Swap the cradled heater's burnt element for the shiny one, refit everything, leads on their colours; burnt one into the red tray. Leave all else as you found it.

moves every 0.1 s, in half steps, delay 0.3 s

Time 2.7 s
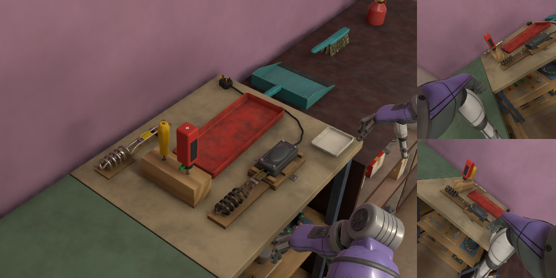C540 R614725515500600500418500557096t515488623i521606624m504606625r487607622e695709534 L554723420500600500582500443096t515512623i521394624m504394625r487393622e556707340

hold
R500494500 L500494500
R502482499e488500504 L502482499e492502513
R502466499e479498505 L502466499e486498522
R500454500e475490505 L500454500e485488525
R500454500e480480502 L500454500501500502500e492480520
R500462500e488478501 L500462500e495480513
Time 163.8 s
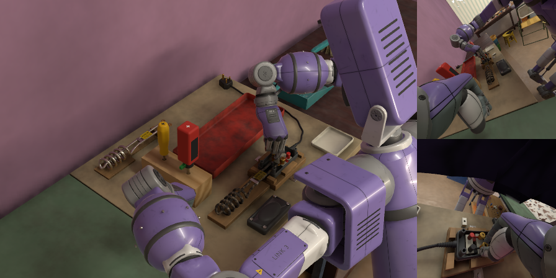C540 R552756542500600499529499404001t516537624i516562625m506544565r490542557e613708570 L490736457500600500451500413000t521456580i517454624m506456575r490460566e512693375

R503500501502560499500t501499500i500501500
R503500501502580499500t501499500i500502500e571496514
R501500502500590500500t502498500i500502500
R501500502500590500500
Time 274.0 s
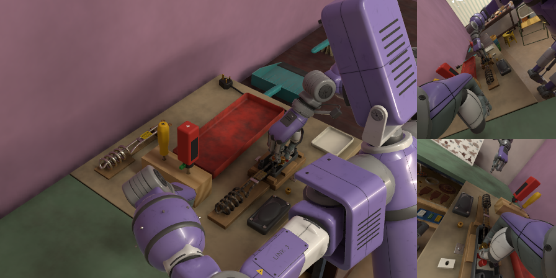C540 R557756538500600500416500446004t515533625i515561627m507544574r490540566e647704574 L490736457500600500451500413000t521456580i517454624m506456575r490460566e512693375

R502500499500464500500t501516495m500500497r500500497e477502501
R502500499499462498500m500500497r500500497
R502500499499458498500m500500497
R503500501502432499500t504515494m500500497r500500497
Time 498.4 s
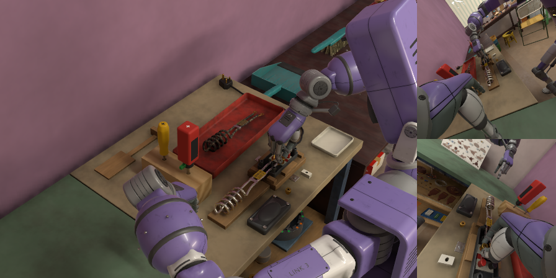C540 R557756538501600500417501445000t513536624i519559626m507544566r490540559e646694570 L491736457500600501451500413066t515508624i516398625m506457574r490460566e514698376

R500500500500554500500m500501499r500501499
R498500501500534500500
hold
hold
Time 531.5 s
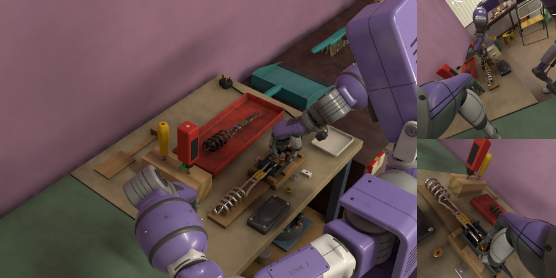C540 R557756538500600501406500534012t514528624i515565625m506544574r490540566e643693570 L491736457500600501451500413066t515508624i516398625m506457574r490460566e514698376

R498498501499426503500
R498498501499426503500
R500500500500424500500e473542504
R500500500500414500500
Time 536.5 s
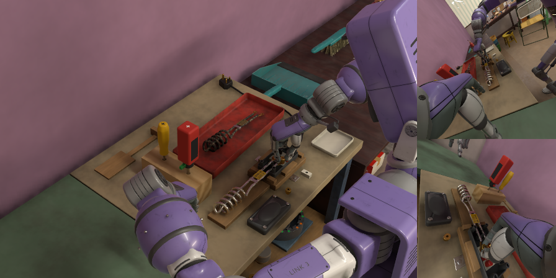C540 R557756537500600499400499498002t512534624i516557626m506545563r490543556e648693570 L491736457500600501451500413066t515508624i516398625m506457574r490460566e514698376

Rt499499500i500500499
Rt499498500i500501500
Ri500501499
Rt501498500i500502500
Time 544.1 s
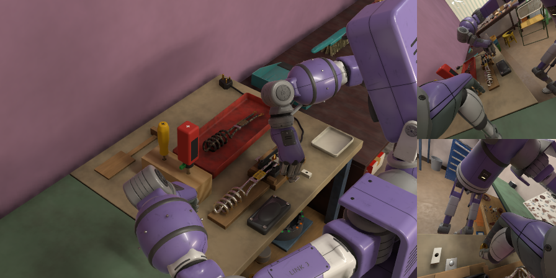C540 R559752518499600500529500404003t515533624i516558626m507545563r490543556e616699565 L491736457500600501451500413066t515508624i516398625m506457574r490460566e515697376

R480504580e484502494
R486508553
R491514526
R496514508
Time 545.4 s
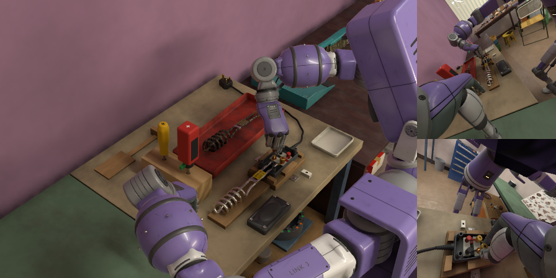C540 R552752542500600500529500404003t515533624i516558626m507545563r490543556e613698564 L491736457500600501451500413066t515508624i516398625m506457574r490460566e515698376

R500508500
R500508500
R500508500
R500508500
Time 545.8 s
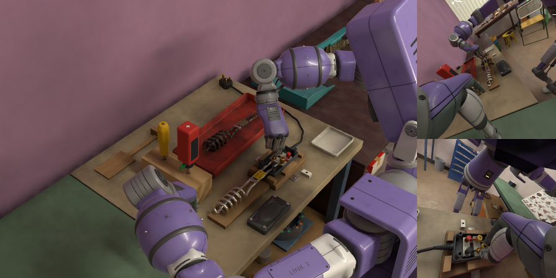C540 R552753541500600500529500404003t515533624i516558626m507545563r490543556e613699564 L491736457500600501451500413066t515508624i516398625m506457574r490460566e515698376

R500508500
R500508500
hold
R500504500
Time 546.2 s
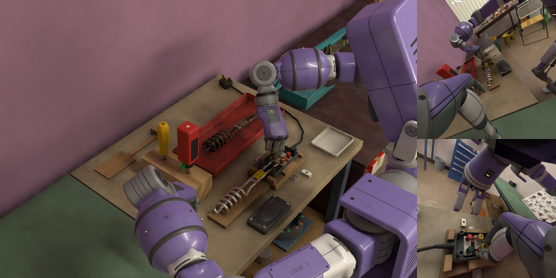C540 R552755541500600500529500404003t515533624i516558626m507545563r490543556e613700564 L491736457500600501451500413066t515508624i516398625m506457574r490460566e515698376

hold
R500502500
R500500500
hold
hold
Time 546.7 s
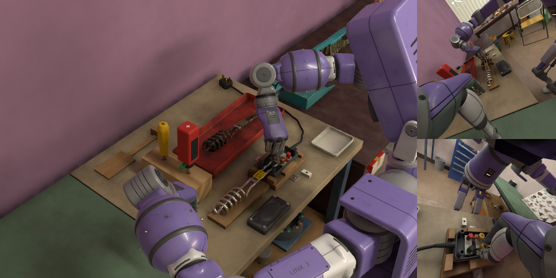C540 R552756541500600500529500404003t515533624i516558626m507545563r490543556e613700564 L491736457500600501451500413066t515508624i516398625m506457574r490460566e515698376

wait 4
R500500500500508500500
R500502500500542500500
R498502501500578500500
R499500503500596500500e585494524
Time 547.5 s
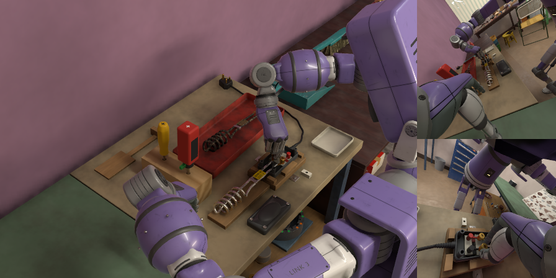C540 R552756541500600500528500404003t515533624i516558626m507545563r490543556e613700564 L491736457500600501451500413066t515508624i516398625m506457574r490460566e515698376

R499500503500600500500
R499500503500598500500i502489496e582482514
R499500503500598500500
R499500503500592500500
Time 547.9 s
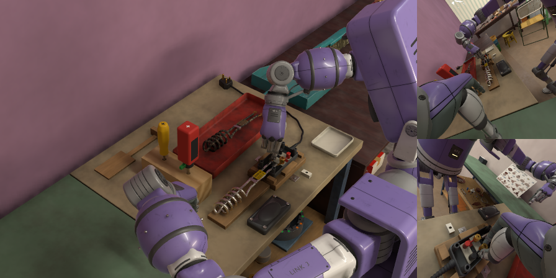C540 R552756542500600501472501404003t514533624i516558626m507545563r490543556e625700568 L491736457500600501451500413066t515508624i516398625m506457574r490460566e515697376

R499500503498584501500e542468500
R501500502501578502500
R503500501500576500500e519488499 Le501502502
R501502502500572500500e510522500
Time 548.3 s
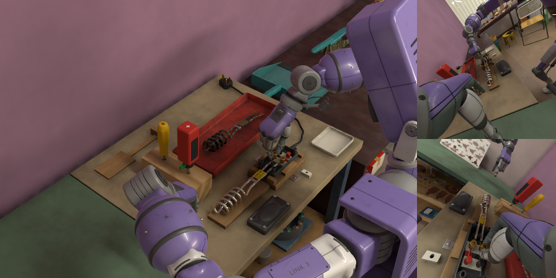C540 R551756542501600501417501445003t514533624i516558626m507545563r490543556e640696570 L491736457500600501451500413066t515508624i516398625m506457574r490460566e515698376

R499502503500550500500
hold
R500500500500504500500
hold
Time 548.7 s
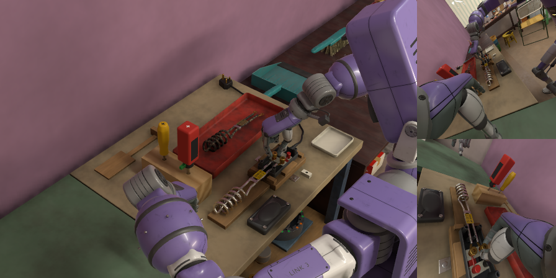C540 R552756542501600500400501495003t514533624i516558626m507545563r490543556e644694570 L491736457500600501451500413066t515508624i516398625m506457574r490460566e514698376

Rt502508498i501492497
R502500499500488500500t501503499i501497499
R504500499500470500500t500499500i500501500
R504500499500450500500
R503500501500434500500t500497500i500501500
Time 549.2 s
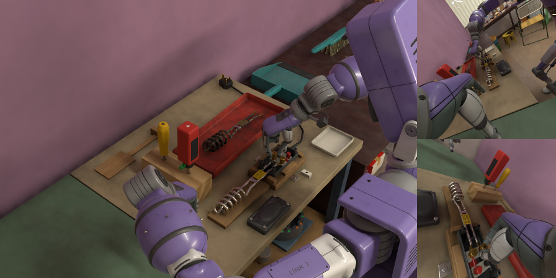C540 R552756542501600500400501500003t514533624i516558626m507545563r490543556e644695570 L491736457500600501451500413066t515508624i516398625m506457574r490460566e514698376

R500500500500422500500t500497500i500500499
R500500500498416501500t500496500i500501499
R499498498498414501500t500498500i500501499
R500498500498410501500
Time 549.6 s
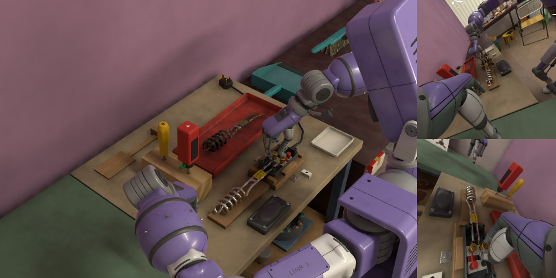C540 R552756542501600500406501466006t515532624i516561626m507545562r490543556e645695570 L491736457500600501451500413066t515508624i516398625m506457574r490460566e514698376

R498500501501408502500t498499500e424516492
R498502501501406502500t498498500
R500502500500408500500t498497500
R500500500500408500500i500502500m500499503r500499502e418500476
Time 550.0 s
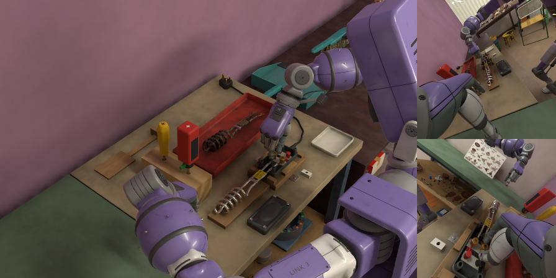C540 R552755542500600500444500417008t516530624i516563625m507545562r490543556e635701570 L491736457500600501451500413066t515508624i516398625m506457574r490460566e515698376

R500500500500428500500t500500501i499502500m500499507r500499505
R500500500502462499500i499501500m500498507r500499505
Rm500500504r500499506
Rt501501500m499500502r500499505
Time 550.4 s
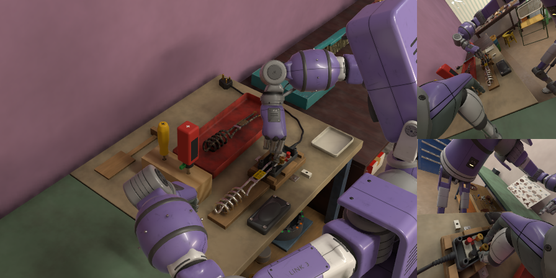C540 R552756542500600499510499400011t514528624i516563625m507544563r490543556e618703566 L491736457500600500451500413066t515508624i516398625m506457574r490460566e514698376

Rm499500502r500499504
Rt501506500i501496500m499500505r500499503
R498500501
R498500501500502500500t500505500i500496500m500501503r500500501
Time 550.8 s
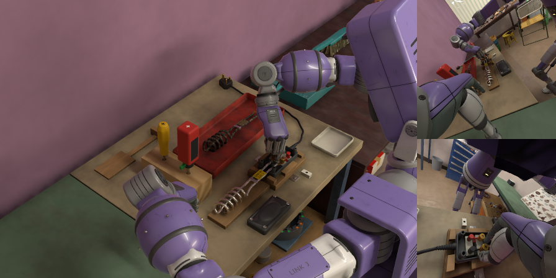C540 R552756542500600500526500403010t514529625i515565625m507543569r490541563e614702564 L491736457500600501451500413066t515508624i516398625m506457574r490460566e514698376

R498500501500508500500t500505500i500496500
R500500500500516500500t500503499i500498499
R500500500500528500500t500508497i501492497m500500498r500500498
R500500500500550500500t501514495i502487495m500500497r500500497e545496515
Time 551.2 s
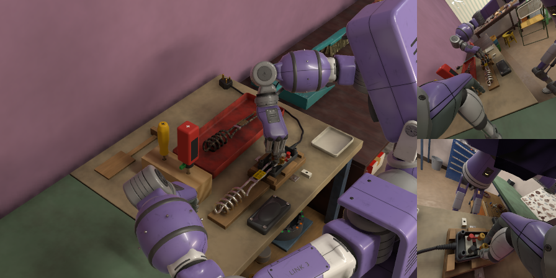C540 R552756542500600500526500403004t515533625i516562625m506543574r490540566e614702564 L491736457500600501451500413066t515508624i516398625m506457574r490460566e514698376

R500500500500580500500t501516494i502486495
R501500502500600500500t502515495m500500497r500500497
R501500502500606500500m500500497r500500497e596484516
R500498500500604500500m500500497
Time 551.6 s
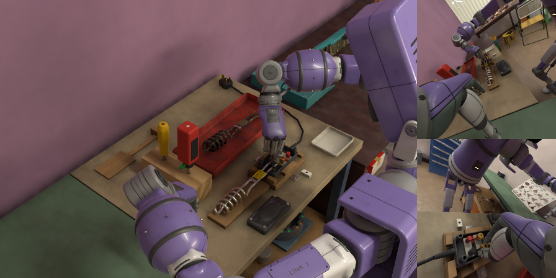C540 R552756542501600500503500400002t515535624i516560625m506544573r490540564e619702566 L491736457500600501451500413066t515508624i516398625m506457574r490460566e515698376

R498500501500594500500t503514495m500500497r500500497
R498500501500590500500
R500500500500584500500m500500497r500501497e532468500
R500500500500578500500e516486499
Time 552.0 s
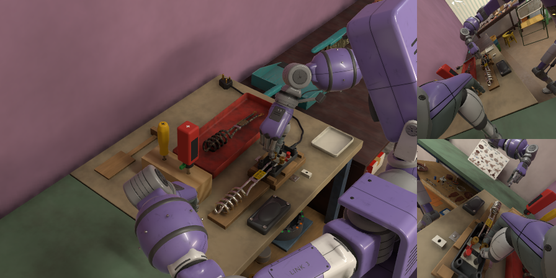C540 R552756542501600501434501425001t514536624i516560625m506544569r490540561e638699570 L491736457500600501451500413066t515508624i516398625m506457574r490460566e515697376

R500500500500570500500m500500497r500501498e510516500
R498500501499542503500
Rm500501497r500501499
hold
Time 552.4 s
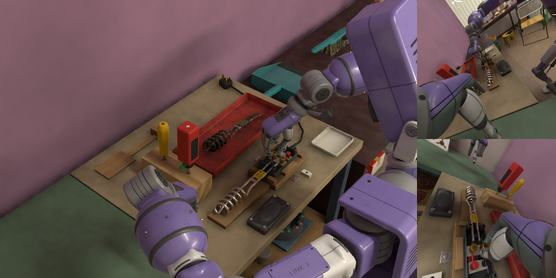C540 R552756542501600500402501479001t515536624i516560625m506544566r490541558e645695570 L491736457500600501451500413066t515508624i516398625m506457574r490460566e515697376

hold
R498500501499486498500t501511497i501491497
R498500501499466498500t500503499i500497499m500500501
R500500500500444500500t500499500i500501500
